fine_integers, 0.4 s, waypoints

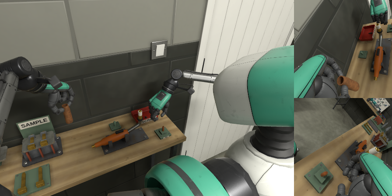R 511 -28 69, 6 0 -100, -25 97 -2, 10, tips 17 29 106, 18 65 108, 6 44 74, -10 40 66, -21 39 59. L 527 351 242, 0 0 -100, -70 72 0, 8, tips 17 -31 108, 18 -63 109, 6 -45 63, -10 -43 56, -22 -42 51. Base. Camera -53 342 639, 73 -39 -56, -47 -88 1
51075,-2818,6904,-3873,30578,-179,978,1715,2929,10644,1789,6453,10821,623,4362,7412,-977,4004,6587,-2116,3896,5949,52746,35067,24225,11804,-29079,13,812,1712,-3106,10769,1762,-6349,10947,640,-4487,6274,-1039,-4301,5562,-2191,-4154,5076,0,0,0

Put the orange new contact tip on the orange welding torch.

47838,-3469,6603,-4240,31081,-82,1022,1709,2939,10644,1786,6445,10813,621,4373,7406,-982,3996,6588,-2119,3928,5892,52753,35074,24268,11810,-29088,9,0,2025,-5793,8877,2381,-3619,8920,642,-4466,6259,-1059,-4334,5537,-2149,-4150,5075,9,-7,0
